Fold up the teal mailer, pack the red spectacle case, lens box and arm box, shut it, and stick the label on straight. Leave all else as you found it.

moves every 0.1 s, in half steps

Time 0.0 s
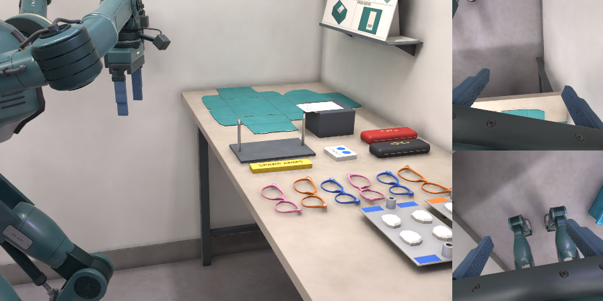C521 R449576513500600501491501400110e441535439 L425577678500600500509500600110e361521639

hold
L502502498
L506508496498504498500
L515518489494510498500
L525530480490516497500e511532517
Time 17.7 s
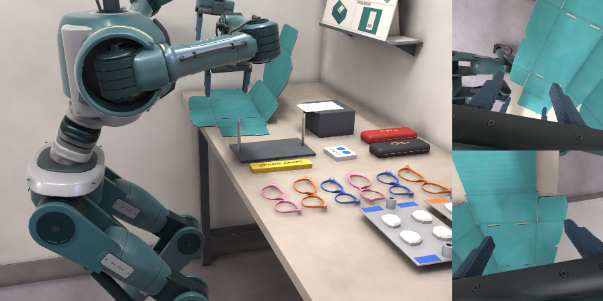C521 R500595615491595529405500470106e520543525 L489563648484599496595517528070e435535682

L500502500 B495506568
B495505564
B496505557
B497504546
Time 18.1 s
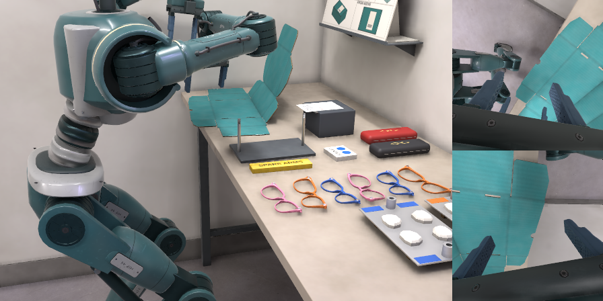C521 R483595630485595527413500451106e520543546 L466563660485599492587517546070e406535683

B498503532
B499501516
hold
hold
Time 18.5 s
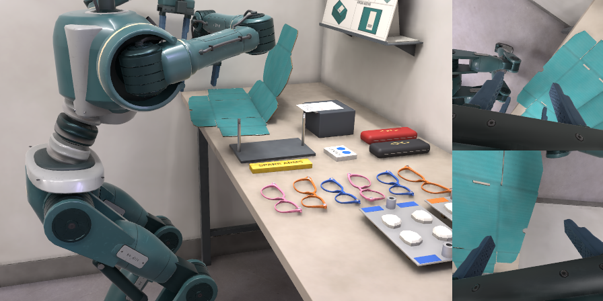C521 R478595634484595526416500446106e519543552 L458563663485599491584517551070e397535682

hold
hold
R532506494495472492494 L542526525495482490500
R563514486493446486500 L586554550491462479500
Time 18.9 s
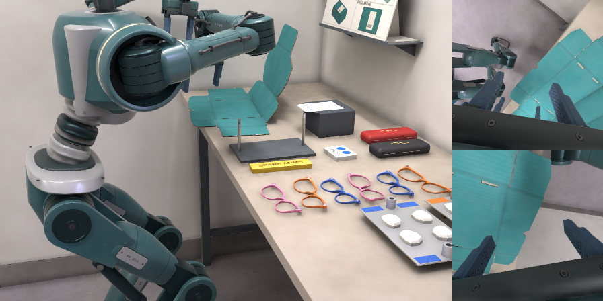C521 R482596633484596522424503435100e520544551 L464567666491599488580514559070e398535682

R575518485491438485500 L600566561490454475500
R573516485491436483500 L598564562490454475500e518506505
R573518485491434483500 L598564562490454473500e522504505
R575522485491436483500 L598566562490454473500e524516506
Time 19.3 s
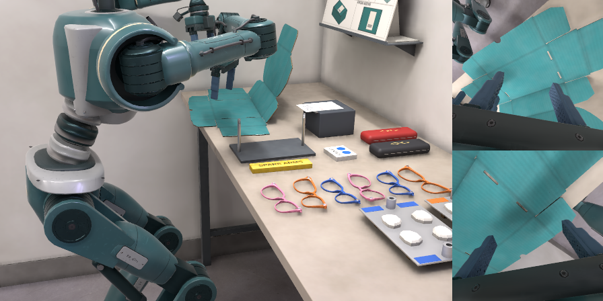C521 R499600630489599509464505407100e520546551 L486582680515597482557507582070e402537683

R577526485491436483500 L598568560488454473500
R577534485491438485500 L598570558486454471500
R571556489493450486500 L594574556484454469500
R564572494495462488500 L592580554482452467500
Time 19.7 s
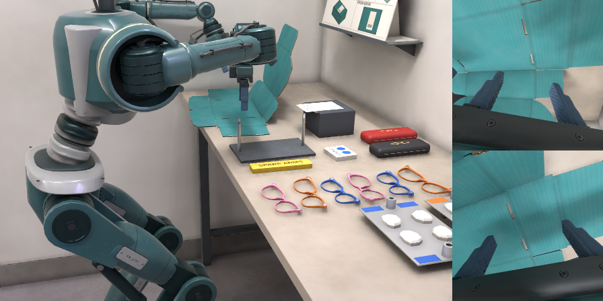C521 R515610627498600501505501400100e520550551 L506598693541589481527508596070e410541685

R538552497498480494500 L587588548480452463500
R512518499500494498500 L575588541477454461500e526538504
R500500500 L542554527486470475500e512522501
L513518511
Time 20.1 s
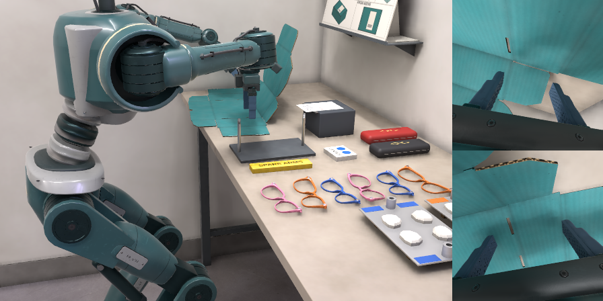C521 R518615627500600500511500401100e520553552 L519612700563576485503516599070e416548686

hold
hold
R498522496 L508510505498498504500
R495542492 L517518511499498510500
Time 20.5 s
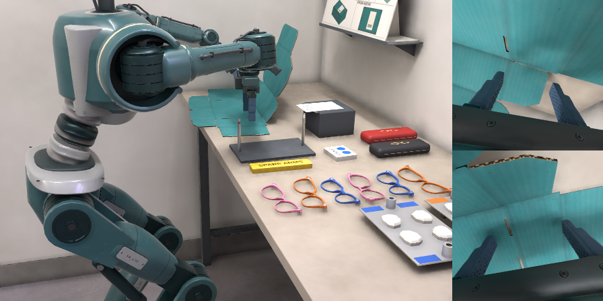C521 R518618626500600500511500401100e521554551 L520614701561578486502517599070e417548686

R496542496 L529522508
R498530498 L536520502
R498524498 L525514490
L507504484
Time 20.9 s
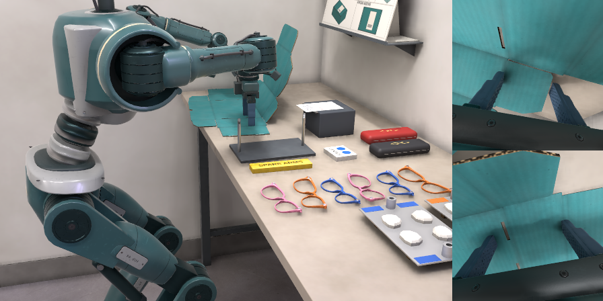C521 R518620626500600501511501401099e521556551 L525617700560579486502517599070e426550685

L485492485
L467484484
L458478467498500502500
L456478447
